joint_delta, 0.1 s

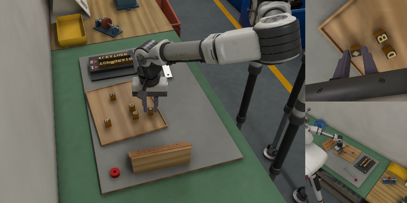R joints -64 109 108 121 82 65 -125, 654 56 44, 1 0 -100, 96 -29 1, 24. Torso joints 627. Base. Camera 822 780 772, -17 -71 -68, -96 26 -3

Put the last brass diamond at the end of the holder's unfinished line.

R500500501500501499499500
